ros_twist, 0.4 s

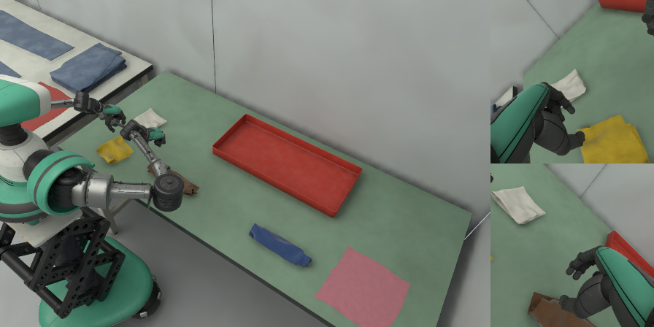R 459 -111 121, 0 0 -100, 99 10 0, 34, tips 15 22 124, 24 72 125, 6 71 125, -10 40 66, -21 39 59. L 454 106 120, -1 -1 -100, -99 10 1, 20, tips 15 -23 124, 15 -72 125, 6 -43 74, -10 -40 66, -21 -39 60. Base. Camera -218 -1026 1274, 55 36 -76, 58 -82 3

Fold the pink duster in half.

right_twist: {linear: {x: -0.001, y: -0.001, z: 0.000}, angular: {x: 0.00, y: 0.00, z: 0.00}}
right_gripper: {position: 0.034}
right_thumb: {thumb_x: 0.000, thumb_y: 0.000, thumb_z: 0.000}
right_index: {index_x: 0.000, index_y: 0.000, index_z: 0.000}
right_middle: {middle_x: 0.000, middle_y: 0.000, middle_z: 0.000}
right_ring: {ring_x: 0.000, ring_y: 0.000, ring_z: 0.000}
right_little: {little_x: 0.000, little_y: 0.000, little_z: 0.000}
left_twist: {linear: {x: 0.001, y: -0.001, z: 0.001}, angular: {x: 0.00, y: 0.00, z: 0.00}}
left_gripper: {position: 0.030}
left_thumb: {thumb_x: 0.000, thumb_y: 0.022, thumb_z: 0.004}
left_index: {index_x: 0.000, index_y: -0.026, index_z: 0.004}
left_middle: {middle_x: -0.001, middle_y: -0.006, middle_z: 0.033}
left_ring: {ring_x: 0.000, ring_y: 0.000, ring_z: 0.000}
left_little: {little_x: 0.000, little_y: 0.000, little_z: 0.000}
cmd_vel: {linear: {x: 0.000, y: 0.000}, angular: {z: 0.000}}
